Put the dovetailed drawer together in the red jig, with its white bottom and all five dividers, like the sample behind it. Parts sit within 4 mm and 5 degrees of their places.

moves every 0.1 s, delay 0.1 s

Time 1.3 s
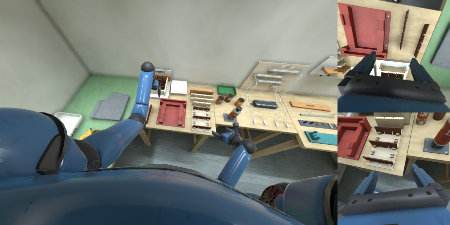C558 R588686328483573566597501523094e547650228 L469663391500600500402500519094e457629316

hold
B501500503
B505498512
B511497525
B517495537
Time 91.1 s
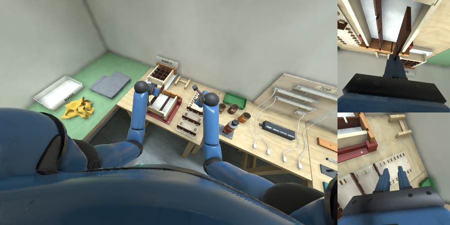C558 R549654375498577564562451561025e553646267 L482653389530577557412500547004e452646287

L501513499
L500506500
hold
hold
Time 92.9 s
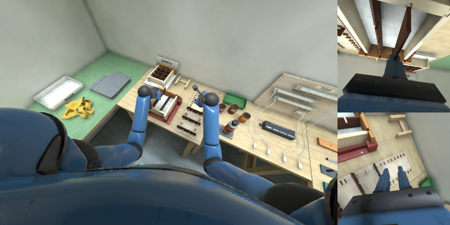C558 R549654375498577564562451561025e553646267 L483662390530577557412500547004e453647284

L500506500
L500505500
L500505500
L500505500
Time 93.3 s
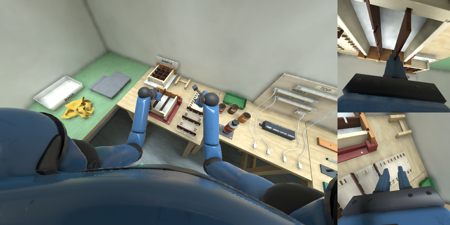C558 R549654375498577564562451561025e553646267 L483664390530577557412500547004e453647283

L500506500
L500506500
L500505500
L500505500
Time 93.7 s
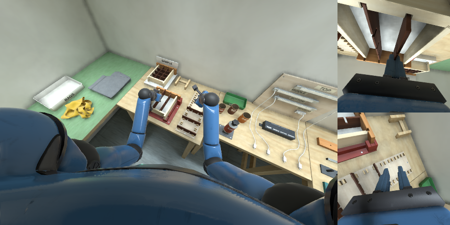C558 R549654375498577564562451561025e553646267 L483667390530577557412500547004e452648282

L500505500
L501505500
L501506500
L500506501
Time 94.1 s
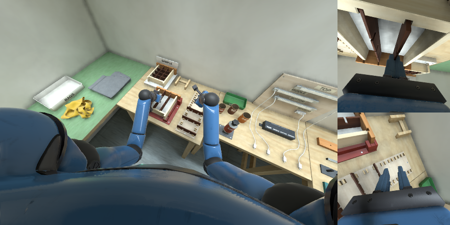C558 R549654375498577564562451561025e553646267 L483669390530577557412500547004e452648281

L500506501
L500506501
L501506501
L501504501
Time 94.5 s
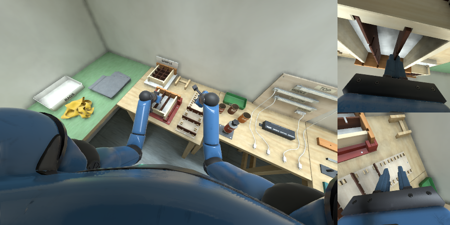C558 R549654375498577564562451561025e553646267 L483672390530577557412500547004e452648281

hold
hold
L500501501500500500514
hold
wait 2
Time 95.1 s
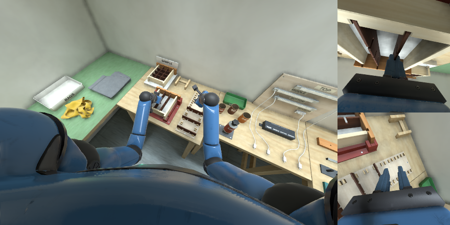C558 R549654375498577564562451561025e553646267 L483673390530577556412500547004e452648280

hold
hold
R499500499 L500498499
R497501493498499501500 L500493499
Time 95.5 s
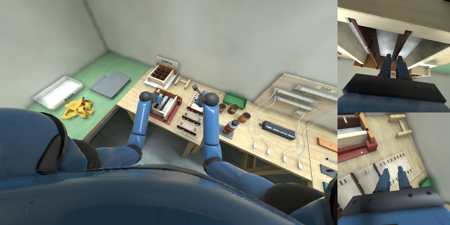C558 R549654375498577564562451561025e553646266 L483673390530577557412500547018e452648280

R494504485496497503500 L499486499
R488508473492495505500 L496476500500499501500
R482513461489493507497 L490469501500498502500
R477515451486491509500 L480469503500496503500
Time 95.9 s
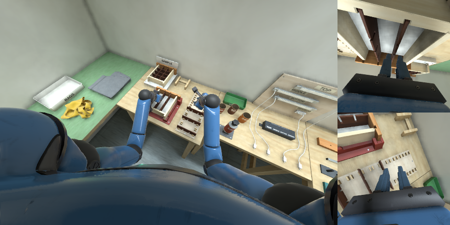C558 R546656368492581559562458566025e553647264 L482667390529577557411500546018e452648282

R474516444484489511500 L469472504500494504500
R473516442484488512500 L461475505501492505500
R474517444485489512500 L456476506501491506500
R479519454488491510500 L454478506501490506500
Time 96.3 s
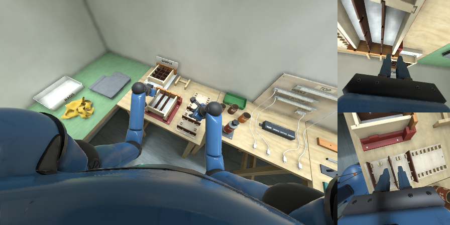C558 R536662345472588538555482582025e554650253 L470655392520578559408494538018e451646286

R485521466491493507500 L454478506502490506500
R491522481495496504500 L457480505502491506500
R496520492498498502500 L462481505502492505500
R499513498 L472486504501494504500
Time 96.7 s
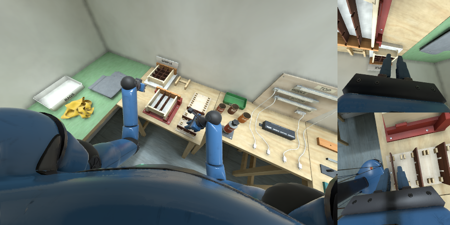C558 R529671330459589523547499588022e554651243 L450645394504578563404485525018e448645291

R501506500 L483492502501496502500
L492496501501498501500
hold
hold
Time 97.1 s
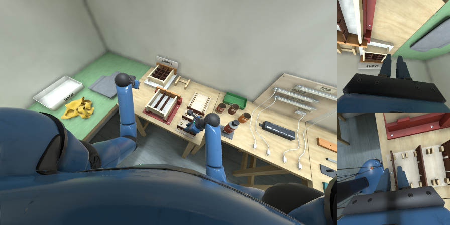C558 R529675329459588522547500589022e554651242 L441641395497577564403482518018e446644293

hold
R500503500
R499507500
R500513499
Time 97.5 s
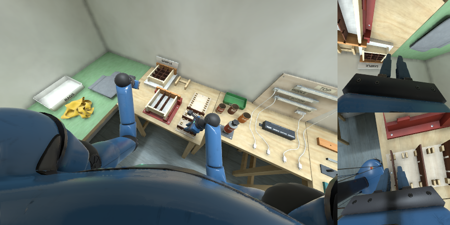C558 R529676329459588522547500588022e554651241 L441641395497576564403481518018e446644293

R500517499
R500515500
R500510500500501500478
R500505500
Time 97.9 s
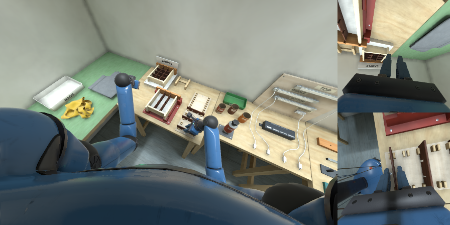C558 R528682329459588522547500588022e554651240 L441641395497576564403481518018e446644293

hold
hold
hold
hold
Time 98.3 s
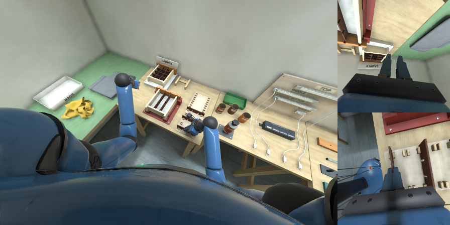C558 R528683329459588522547500588004e554651239 L441641395497576564403481518018e446644293

R500498500
R500493500
R500485500
R498471501
R495458505
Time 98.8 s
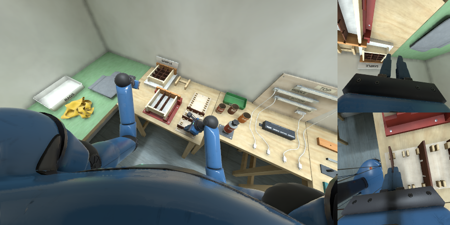C558 R528680329459588522547500588004e554651240 L441641395497576564403481518018e446644293

R487454512500499501500
R477457521
R468468530500500501500
R461480536
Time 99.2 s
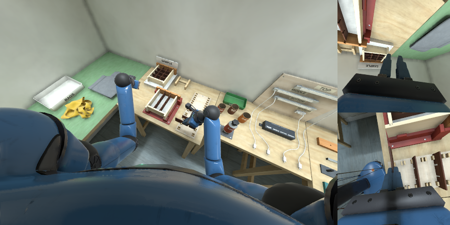C558 R523661335458588522547500588004e553650253 L441641395497576564403481518018e446644293

R458488539501500502500
R458492540
R458494539501500502500
R458494539
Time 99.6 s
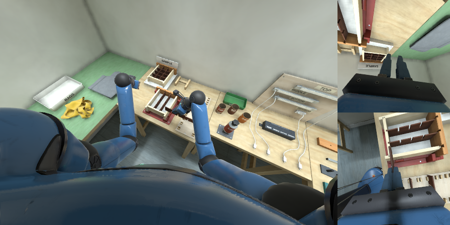C558 R505655351457587522547501588004e546644271 L441641395497576564403481518018e446644293

R459495539502500501500
R461496537502500502500
R468503530
R478510522
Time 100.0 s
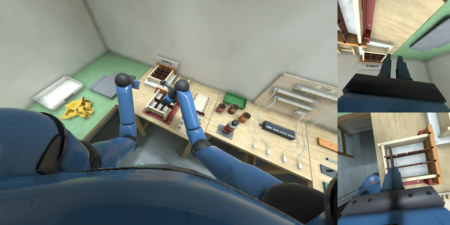C558 R487653368455586523546501589004e537635286 L441641395497576564403481518018e446644293

R489516512
R497517504
R501512500
R501506500
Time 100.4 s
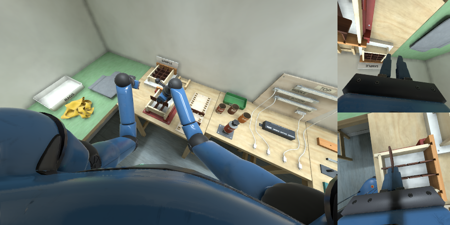C558 R480658374454586523547501589004e534632289 L441641395497577564403481518018e446644293

hold
hold
hold
hold
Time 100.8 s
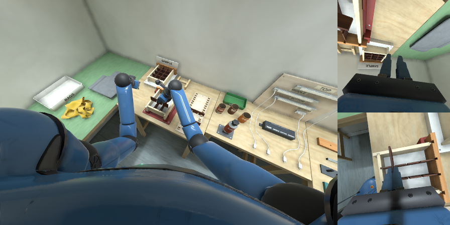C558 R480660374454586524547500588004e534632289 L441641395497576564403481518018e446644293

R500500500501501500500
R500501500
R499503500500501500500
R499504500
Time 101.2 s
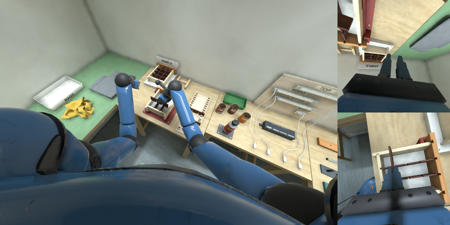C558 R480660375455586525547500588004e534633288 L441641395497576564403481518018e446644293

R500504500
R501503499
R501502499
R501502499
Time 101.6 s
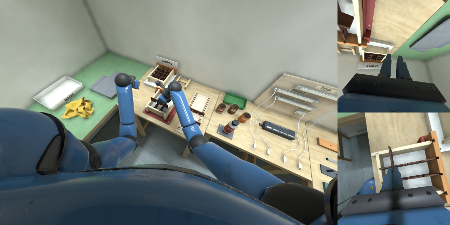C558 R480662374455586525548500588004e535633288 L441641395497576564403481518018e446644293

R500503499499500498500
R499503500498500497500
R499503501498500497500
R499504500499500498500
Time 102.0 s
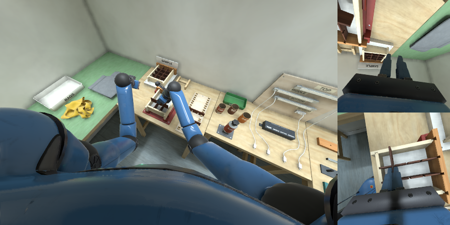C558 R480663374457587523548500588004e534632289 L441641395497576564403481518018e446644293

R499505500
R500506500
R501505500
R500505499
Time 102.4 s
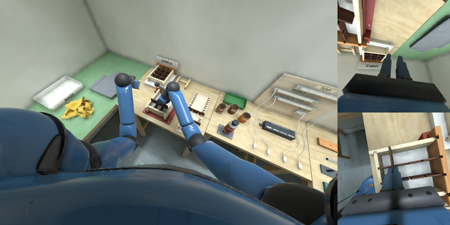C558 R480666375458588523548500588004e533632289 L441641395497576564403481518018e446644293

R500505499
R500505500
R500504500
R500504500
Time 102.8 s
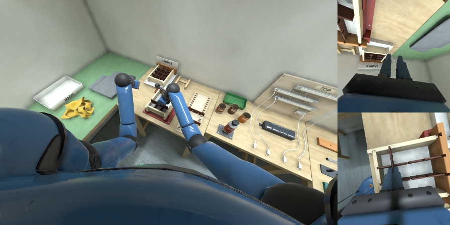C558 R480668375458588523548500588004e534632288 L441641395497576564403481518018e446644293

R500505500
R500505500
R500504500
R500504499
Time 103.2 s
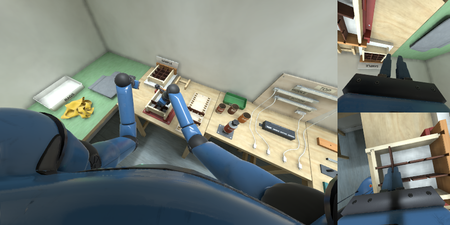C558 R480670375458588523548500588004e534633288 L441641395497576564403481518018e446644293

R500505499
R500505500
R500505500
R500503500
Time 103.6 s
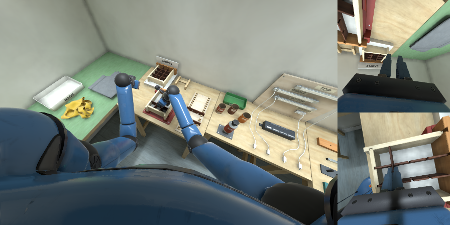C558 R480673375458588523548500588004e534633288 L441641395497576564403481518018e446644293

hold
hold
R500500500500500500514
hold
hold
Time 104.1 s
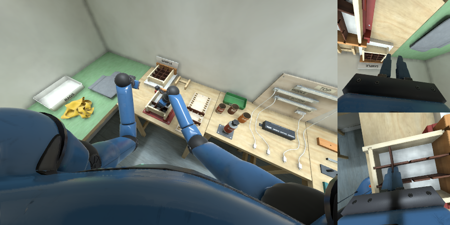C558 R480673375459588523548500588004e534633288 L441641395497576564403481518018e446644293

hold
hold
hold
R500495499
R500487499
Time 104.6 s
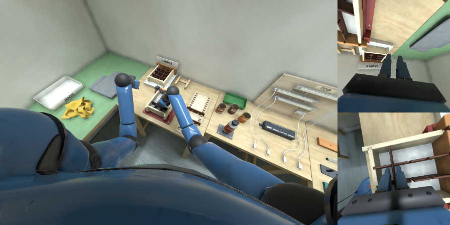C558 R480673375458588523548500588018e534633288 L441641395497576564403481518018e446644293

R503476499
R507464497
R518465492
R534478485
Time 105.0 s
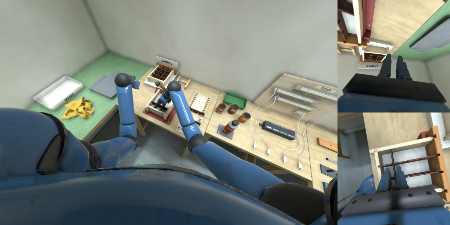C558 R483661374458588523548500588018e534632288 L441641395497576564403481518018e446644293

R547494480
R554506477 L501499500
R557511475499499500503
R558512475
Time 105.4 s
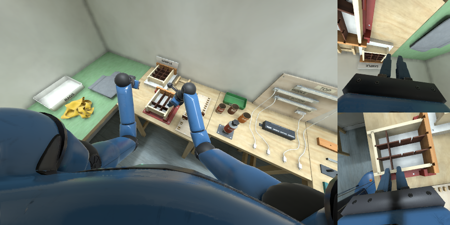C558 R503659365458588523548500588018e543639281 L441641395497576564403481518018e446644293

R558513475
R558513475500499499500
R553514477
R545518480
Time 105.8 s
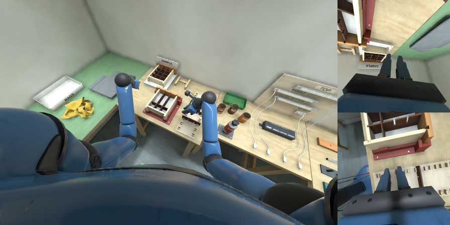C558 R528664354458588522547500588021e553645269 L441641395497576564403481518018e446644293

R532522486
R516523493
R505518498
R500510500
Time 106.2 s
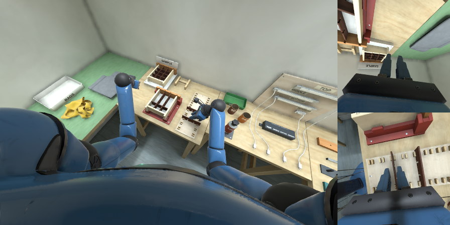C558 R539674349458588522547500589021e556648262 L441641395497576564403481518018e446644293

hold
R500501499
hold
hold
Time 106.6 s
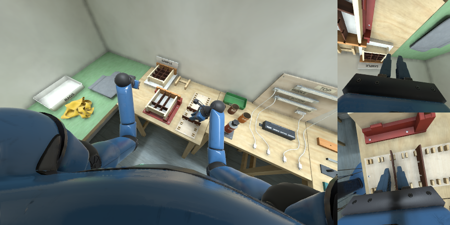C558 R539675349458588522547500589021e556648261 L441641395497576564403481518018e446644293

hold
R499503500
R499507500
R499513499
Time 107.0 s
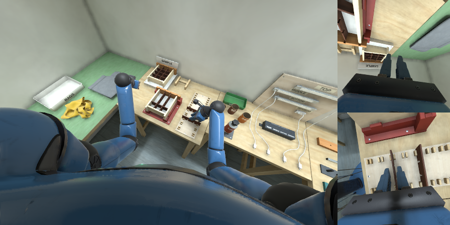C558 R539676349458588522547500589021e556648260 L441641395497576564403481518018e446644293

R500517499
R500515499
R500509500500500500479
R500505500
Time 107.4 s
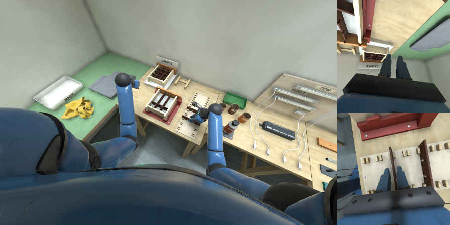C558 R539683349458588522546500589021e556648259 L441641395497576564403481518018e446644293

hold
hold
R500499500
hold
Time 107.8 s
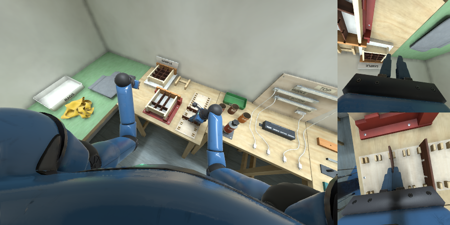C558 R539684349458588522547500589004e556648258 L441641395497576564403481518018e446644293

R500498500
R500493500
R500485500
R498471501
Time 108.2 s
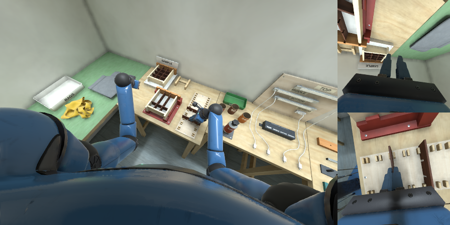C558 R539681349458588522547500588004e556648259 L441641395497576564403481518018e446644293

R494459503
R485455509
R475457516500500501500
R465467523
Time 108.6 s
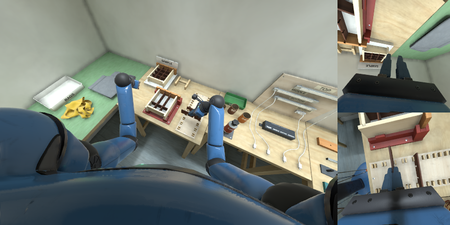C558 R534664352459588522547500588004e556647265 L441641395497576564403481518018e446644293

R458479528501501502500
R453488531
R452492531
R452493531501500502500
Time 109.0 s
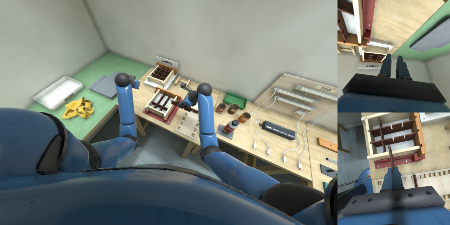C558 R516656364457587523547500588004e550641278 L441641395497576564403481518018e446644293

R453494531
R454495530
R456496528501501501500
R464503523
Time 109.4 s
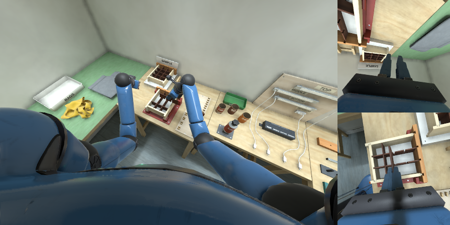C558 R495653378456587523547501588004e541632291 L441641395497576564403481518018e446644293

R475511517502500501500
R487516509
R497517503
R501512500500501501500
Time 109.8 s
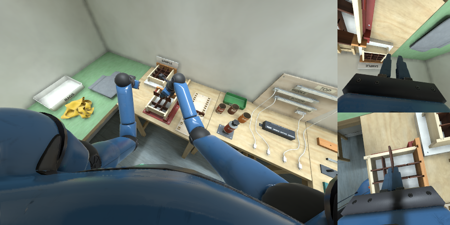C558 R485658384455586524547500588004e536627296 L441641395497577564403481518018e446644293

R501505500
R500501500500500500500
hold
hold
